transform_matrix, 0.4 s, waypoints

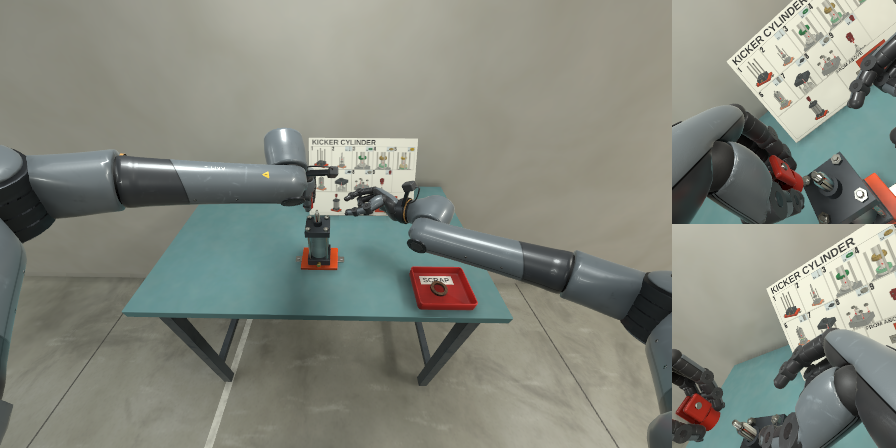R 662 -39 231, 1 94 -33, 100 -4 -9, 24, tips 17 18 124, 26 73 125, 6 44 75, -13 40 67. L 656 75 247, 1 1 -100, -100 3 -1, 18, tips 17 -29 124, 25 -64 125, 6 -64 124, -13 -57 121. Base. Head 0 42. Camera 134 0 639, 74 0 -67, 0 -100 0
right matrix: 0.097 0.995 0.012 0.662 0.329 -0.043 0.943 -0.039 0.939 -0.088 -0.332 0.231; gripper: 0.024; thumb: 0.017 0.018 0.124; index: 0.026 0.073 0.125; middle: 0.006 0.044 0.075; ring: -0.013 0.040 0.067
left matrix: -0.027 -1.000 0.005 0.656 -1.000 0.027 0.005 0.075 -0.006 -0.005 -1.000 0.247; gripper: 0.018; thumb: 0.017 -0.029 0.124; index: 0.025 -0.064 0.125; middle: 0.006 -0.064 0.124; ring: -0.013 -0.057 0.121
base: 0.000 0.000 0.000
head: 0.001 0.733

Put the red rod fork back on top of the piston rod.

right matrix: 0.096 0.995 0.012 0.662 0.330 -0.043 0.943 -0.039 0.939 -0.087 -0.332 0.231; gripper: 0.023; index: 0.026 0.074 0.125
left matrix: -0.029 -1.000 0.006 0.659 -1.000 0.029 0.006 0.054 -0.006 -0.006 -1.000 0.230; gripper: 0.003; thumb: 0.019 -0.040 0.121; index: 0.024 -0.058 0.123; middle: 0.006 -0.060 0.123; ring: -0.014 -0.057 0.121
head: 0.002 0.733
